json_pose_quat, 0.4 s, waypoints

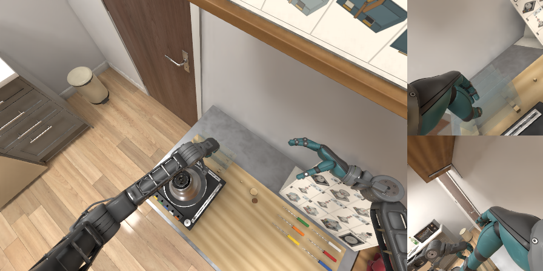R 357 -309 424, -1 94 -34, 100 1 1, 96, tips 15 -12 123, 21 106 124, 4 106 125, -13 107 122. L 450 -37 174, 0 0 -100, -69 73 -1, 17, tips 15 -31 124, 21 -63 125, 4 -63 125, -12 -64 122. Base. Head 0 68. Camera 217 0 984, 37 0 -93, 0 -100 0
{"right": {"position": [0.357, -0.309, 0.424], "rotation": [0.405, -0.573, -0.586, -0.407], "gripper": 0.096, "thumb": [0.015, -0.012, 0.123], "index": [0.021, 0.106, 0.124], "middle": [0.004, 0.106, 0.125], "ring": [-0.013, 0.107, 0.122]}, "left": {"position": [0.450, -0.037, 0.174], "rotation": [0.000, -0.370, 0.929, -0.003], "gripper": 0.017, "thumb": [0.015, -0.031, 0.124], "index": [0.021, -0.063, 0.125], "middle": [0.004, -0.063, 0.125], "ring": [-0.012, -0.064, 0.122]}, "base": [0.000, 0.000, 0.000], "head": [-0.002, 1.190]}

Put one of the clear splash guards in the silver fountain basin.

{"right": {"position": [0.357, -0.309, 0.425]}, "left": {"position": [0.451, -0.038, 0.175], "gripper": 0.008, "thumb": [0.015, -0.035, 0.124], "index": [0.021, -0.059, 0.125], "middle": [0.004, -0.057, 0.125], "ring": [-0.012, -0.058, 0.122]}, "head": [-0.005, 1.190]}
